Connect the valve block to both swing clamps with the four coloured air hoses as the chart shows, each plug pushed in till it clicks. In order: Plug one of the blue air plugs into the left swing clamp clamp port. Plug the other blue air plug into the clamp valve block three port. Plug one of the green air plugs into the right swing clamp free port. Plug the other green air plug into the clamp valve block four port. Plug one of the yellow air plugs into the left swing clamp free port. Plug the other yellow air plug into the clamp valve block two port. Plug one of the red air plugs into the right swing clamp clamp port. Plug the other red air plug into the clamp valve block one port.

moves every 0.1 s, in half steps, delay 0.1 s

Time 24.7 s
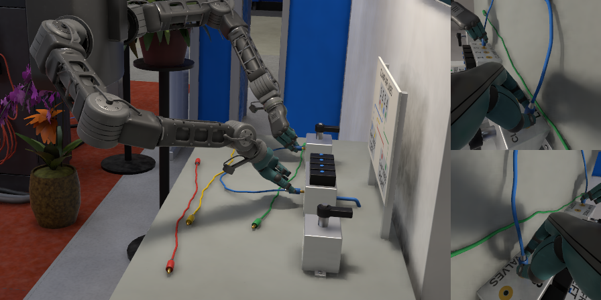C519 R547658620578556473505539592004t515534624i516559625m507545563r490543556e434598570 L560657708570572501520479596003t515466624i517441625m507455562r490456555e496560790

Rt502518494i503483494
Rt502521492i503480492
Rt503524491i504477491 Lt501484494i502516494
Rt502521492i503480492 L503500500t501481493i502519492
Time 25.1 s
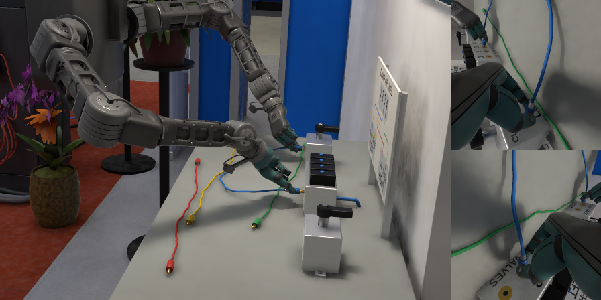C519 R547658620578556472505538592003t515534624i516559625m507545563r490543556e434598570 L560657708570571501520479596003t515466624i517441625m507455562r490456555e495562791

R508498496t503525490i505476490 L507500498500502503500t502476491i504523490
R515496494500500497500t503528488i505473488 L516498500t503473489i505526488
R521492494t504531486i506471485 L524492499500502503500t503470487i506529486
R524490494 L528490500t503469486i506530485
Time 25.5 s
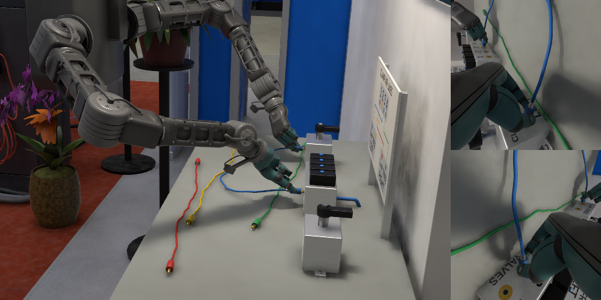C519 R548658620578556472505538592003t514534624i516558625m507545563r490543556e435598571 L561657708569572500521479596002t515466624i516441625m507455562r490456555e496560789

R525490492t504530486 L528490500
R529488490 L533490501t502470486
R535484490 L537486499
R539482488 L543484499
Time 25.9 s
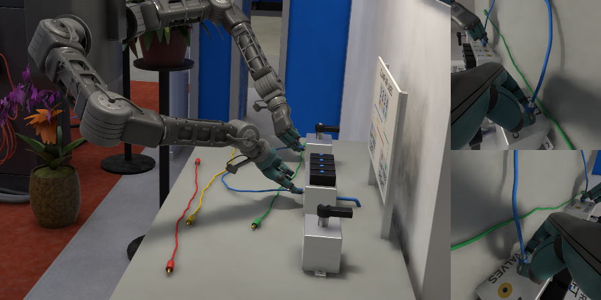C519 R549658620578557473505538592002t515535623i516559625m507545563r490543556e436597572 L563657708568573500522480595002t516465624i516441625m507455562r490456555e498555784

R539482488 L541486500
Lt502470486
R528486492 L528488500
R514494496 L514496499e494528529
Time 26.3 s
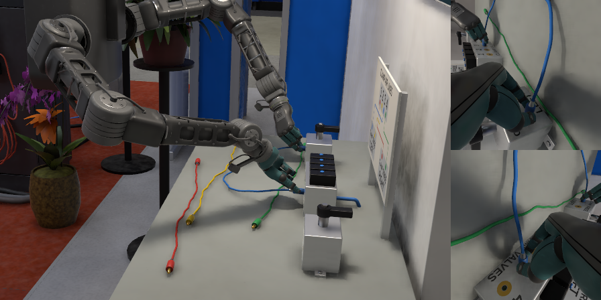C519 R550657620578557473504538592002t516536623i516560625m507545563r490543556e438597572 L564657708568574500522480595001t517464624i517440625m507455562r490456555e499553781

R506500499 L504500498
R499504502 L497504497
R496504502 L494504498
hold
